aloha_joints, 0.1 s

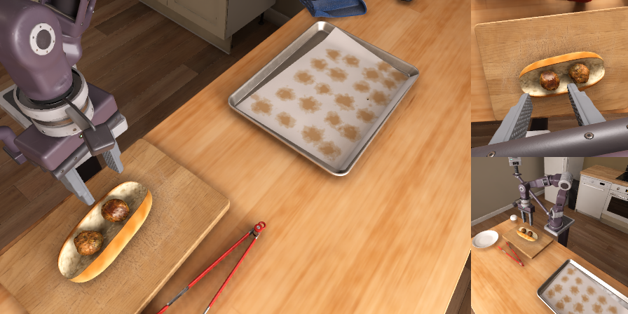R joints -62 30 -121 128 -152 -70 -82, 337 -83 176, 3 0 -100, 16 -99 0, 53. Camera 628 -176 635, -30 47 -83, 78 63 7
[-1.079, 0.520, -2.115, 2.238, -2.647, -1.225, -1.436, 0.48]

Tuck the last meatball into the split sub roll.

done
